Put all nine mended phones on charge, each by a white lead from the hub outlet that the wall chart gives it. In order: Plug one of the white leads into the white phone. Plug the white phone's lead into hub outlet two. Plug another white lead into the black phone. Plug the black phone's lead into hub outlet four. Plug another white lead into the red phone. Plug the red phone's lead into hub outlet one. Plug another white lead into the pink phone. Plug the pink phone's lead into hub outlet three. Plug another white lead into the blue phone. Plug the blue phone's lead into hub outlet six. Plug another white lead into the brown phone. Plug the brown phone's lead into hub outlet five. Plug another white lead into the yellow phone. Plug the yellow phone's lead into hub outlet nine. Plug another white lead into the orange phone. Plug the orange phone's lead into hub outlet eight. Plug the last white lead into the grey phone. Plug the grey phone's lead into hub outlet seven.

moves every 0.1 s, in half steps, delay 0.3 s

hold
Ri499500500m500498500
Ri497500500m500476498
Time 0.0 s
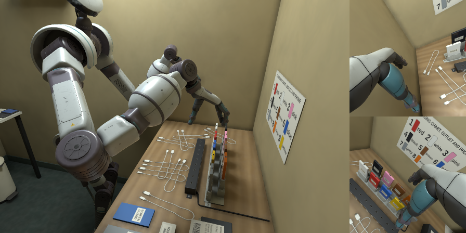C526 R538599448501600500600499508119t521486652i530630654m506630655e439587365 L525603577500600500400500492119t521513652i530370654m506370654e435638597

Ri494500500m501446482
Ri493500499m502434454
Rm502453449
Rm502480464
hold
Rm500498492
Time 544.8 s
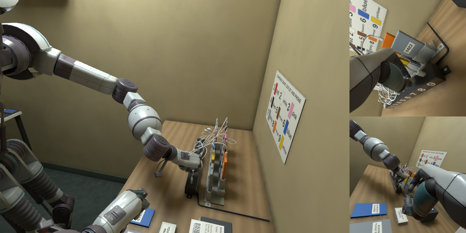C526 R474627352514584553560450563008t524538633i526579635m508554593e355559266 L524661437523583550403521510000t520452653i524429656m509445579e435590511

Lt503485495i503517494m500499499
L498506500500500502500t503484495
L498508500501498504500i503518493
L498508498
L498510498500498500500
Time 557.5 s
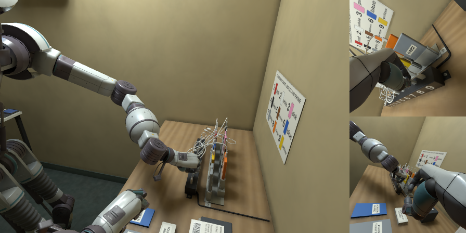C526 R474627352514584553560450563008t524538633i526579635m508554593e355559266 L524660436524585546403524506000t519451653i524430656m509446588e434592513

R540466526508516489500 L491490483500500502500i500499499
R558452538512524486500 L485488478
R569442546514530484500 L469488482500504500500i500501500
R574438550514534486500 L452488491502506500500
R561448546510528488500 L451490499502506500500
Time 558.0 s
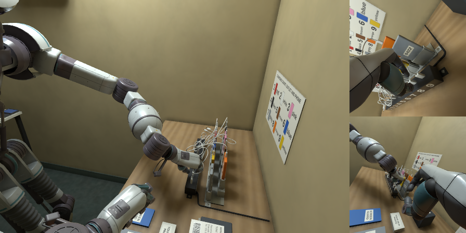C526 R481621357524580555562444555008t524538633i526579635m508554593e356564267 L523658433520586546402517511011t521463653i523419654m509445592e435589512

R539464533505520493500 L462494503500506500500e496496525
R524480523504516497500 L471498506500506500500
R519482519504514499500 L473496506
R521484519502512500500 L471498506502504502500
R521482521502512500500 L473498506502504502500
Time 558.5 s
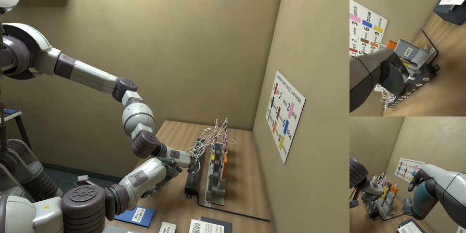C526 R497607368544572554567434534008t524538633i526579635m508554593e363566269 L513655432524586546403518517010t521463653i523420654m509445592e434589518

R519482521502512500500 L473498506500504500500
R519482519500512500500 L471498508500504500500
R513484522500512502500 L473496512502506500500
R507488523499510506500 L476496516502506500500e496490527
R505490523497510507500 L479496519502506500500
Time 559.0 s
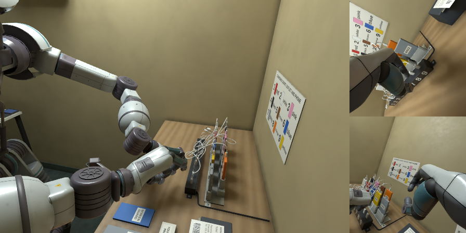C526 R503602373550571550571433524008t524538633i526579635m508554593e371559269 L505654433526585545404518521010t521463653i523420654m509445592e432590524

R506488525497510507500 L479496519502506502500
R506492527497508508500e523506509 L478498517500506502500
R506490525495508507500e524510511 L478496517500508500500
R506490525495510507500e524512511 L478496517502508500500
R499490535494510511500e530514514 L474494530502510500500
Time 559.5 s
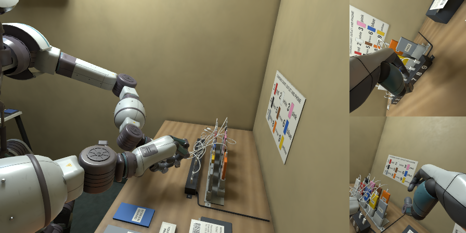C526 R505598379550574545576438518008t524538633i526579635m508554593e378557271 L499652438529585545405518527010t521463653i523420654m509445592e430588532

R484490555485510522500e548518521 L466490558504518497500
R466494572476508532500 L458486585506526497500
R450496574472504532500 L452484604506530497500e436452631
R445498565472498530500 L450482614504534497500e419440639
R454502543475496526500 L450482616506536497500e403434641
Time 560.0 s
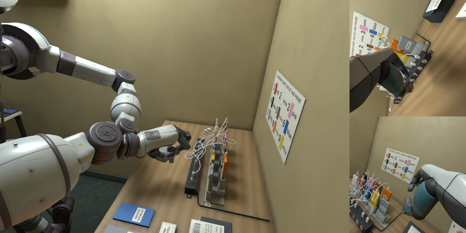C526 R503596389543584533586450515008t524538633i526579635m508554593e390561276 L491650448536583543410519540010t521463653i523420654m509445592e422583549

R469502523484496516500 L450480616506536497500e388432634
R485502508491498509500 L450480616506536497500e374430623
R496498501496500503500 L450482616506536499500e364430609
R500498500 L455482608506532499500e367436588
R500500500 L463484594504528497500e382446566
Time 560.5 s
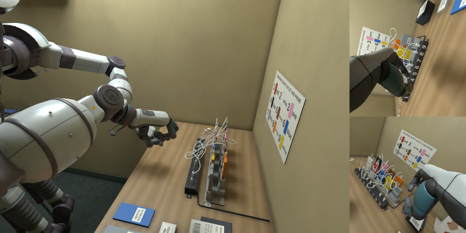C526 R491597401523596516593473524008t524538633i526579635m508554593e402561282 L478644478552579533429519568010t521463653i523420654m509445592e395565585

L473492567502520500500
L484496543502512502500
L495496521500506500500
hold
hold
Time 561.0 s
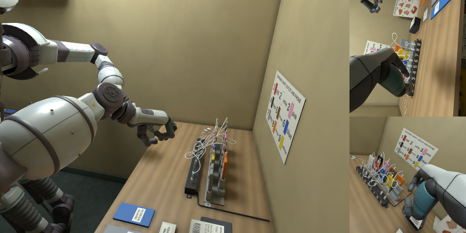C526 R490597401523596515593474524008t524538633i526579635m508554593e402561283 L468640501561576522448517584010t521463653i523420654m509445592e368553601

hold
hold
hold
B501500502
B504501511
B510502525
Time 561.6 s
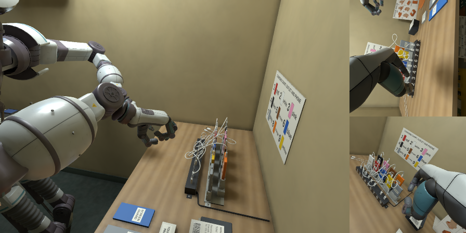C526 R491597401523596515593474524008t524538633i526579635m508554593e402561283 L468640503561576521450517585010t521463653i523420654m509445592e367553601

B515503539
B520504550
B523505559
L502502502 B526506566
B528507571
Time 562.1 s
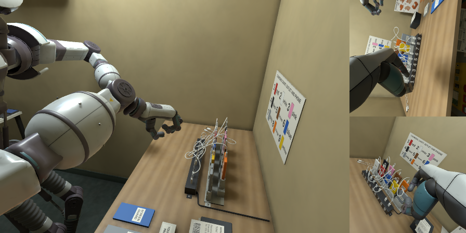C526 R499597421521596517590474534008t524538633i526579635m508554593e424561293 L465640519559576528441517579010t521463653i523420654m509445592e354553606

B529507574
B528507574
B527507570
B525506564
B522505556
